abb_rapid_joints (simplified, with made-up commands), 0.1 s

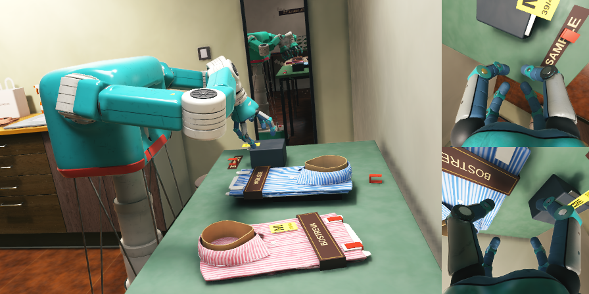R joints 74 30 -62 112 61 -87 24, 433 -6 999, 34 24 -91, 32 88 35, 81, tips 0 -47 123, 47 0 123, 0 47 123, -47 0 123. L joints 44 64 -36 139 -117 99 -50, 382 261 990, 36 -2 -93, -51 -84 -18, 28, tips 0 21 123, 21 0 123, 0 -21 123, -21 0 123. Torso joints 472. Base. Camera 505 -1177 1302, -15 95 -27, 98 12 -13
T_ROB_R: MoveAbsJ [74.4,30.3,-62.3,111.6,60.9,-87.0,23.9], v10, fine, tool0;
T_ROB_R: g_MoveTo 80.6;
T_ROB_R: Set_thumb [0.0,-47.1,122.9];
T_ROB_R: Set_index [47.1,0.0,123.3];
T_ROB_R: Set_middle [0.0,46.9,123.2];
T_ROB_R: Set_ring [-46.7,0.0,123.1];
T_ROB_L: MoveAbsJ [43.9,63.5,-36.4,138.8,-116.7,98.7,-50.4], v10, fine, tool0;
T_ROB_L: g_MoveTo 28.4;
T_ROB_L: Set_thumb [0.0,20.5,123.4];
T_ROB_L: Set_index [20.8,0.0,122.9];
T_ROB_L: Set_middle [0.0,-21.3,123.3];
T_ROB_L: Set_ring [-20.6,0.0,123.1];
Set_torso [472.0];
Set_base [0.0,0.0,0.0];

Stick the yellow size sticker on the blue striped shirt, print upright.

T_ROB_R: MoveAbsJ [74.5,30.2,-62.3,111.5,60.9,-86.9,23.8], v200, fine, tool0;
T_ROB_R: Set_thumb [0.0,-46.8,122.9];
T_ROB_R: Set_index [48.0,0.0,123.2];
T_ROB_R: Set_middle [0.0,47.0,123.3];
T_ROB_R: Set_ring [-46.8,0.0,123.1];
T_ROB_L: MoveAbsJ [43.8,63.6,-36.4,138.7,-116.7,98.6,-50.5], v300, fine, tool0;
T_ROB_L: g_MoveTo 28.2;
T_ROB_L: Set_thumb [0.0,20.2,123.4];
T_ROB_L: Set_index [20.9,0.0,122.9];
T_ROB_L: Set_middle [0.0,-21.6,123.1];
T_ROB_L: Set_ring [-20.7,0.0,123.5];
Set_base [-6.6,-5.3,6.2];
